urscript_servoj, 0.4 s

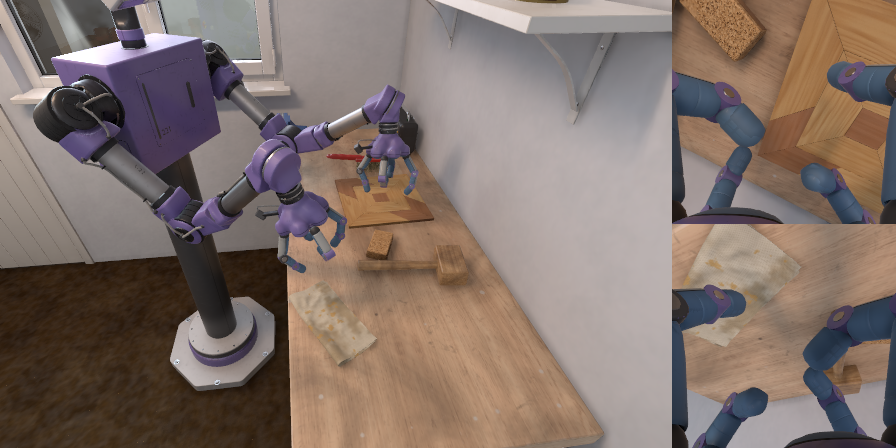R joints 29 -11 106 62 -157 16, 638 -178 139, 32 9 -94, 58 77 28, 82, tips 0 -59 179, 34 0 132, 0 42 166, -34 0 132. L joints 44 1 79 79 -152 75, 712 198 128, 14 -24 -96, -99 -9 -12, 110, tips 0 65 179, 34 0 132, 0 -65 179, -35 0 133. Camera 906 -767 754, -28 73 -63, 93 37 1
servoj([0.5080, -0.1887, 1.8506, 1.0756, -2.7337, 0.2858]) # right
rq_move(148) # right
set_thumb([0.000, -0.059, 0.179]) # right
set_index([0.034, 0.000, 0.132]) # right
set_middle([0.000, 0.042, 0.166]) # right
set_ring([-0.034, 0.000, 0.132]) # right
servoj([0.7721, 0.0097, 1.3823, 1.3853, -2.6520, 1.3092]) # left
rq_move(112) # left
set_thumb([0.000, 0.065, 0.179]) # left
set_index([0.034, 0.000, 0.132]) # left
set_middle([0.000, -0.065, 0.179]) # left
set_ring([-0.035, 0.000, 0.133]) # left

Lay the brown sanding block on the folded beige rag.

servoj([0.6125, -0.2532, 1.6523, 1.0783, -2.7278, 0.6094]) # right
rq_move(145) # right
set_thumb([0.000, -0.056, 0.178]) # right
set_middle([0.000, 0.048, 0.171]) # right
servoj([0.7391, 0.1598, 1.5047, 1.5515, -2.7254, 1.3498]) # left
set_thumb([0.000, 0.065, 0.178]) # left
set_middle([0.000, -0.064, 0.179]) # left
set_ring([-0.035, 0.000, 0.132]) # left
